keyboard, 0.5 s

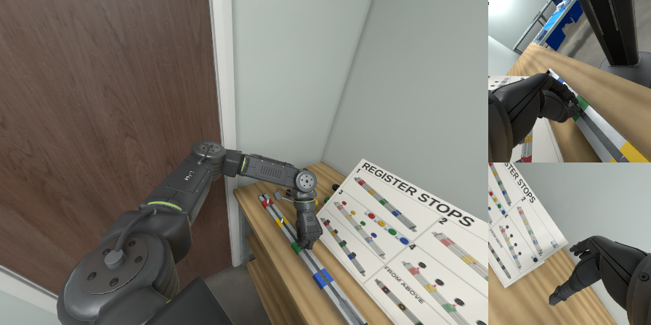R 480 237 -30, 0 100 0, 71 0 70, 81, tips 13 -10 103, 18 89 104, 3 90 105, -11 90 102, -24 88 86. L 182 510 285, 0 100 0, -17 0 99, 1, tips 13 -32 104, 21 -45 105, 5 -45 105, -8 -35 48, -18 -35 44. Base. Camera 549, 0 57 82, 100 0 0

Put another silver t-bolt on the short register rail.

L> r12 w1 q3 z2 thumb -1 8 2 index 2 -5 1 middle 0 -5 2
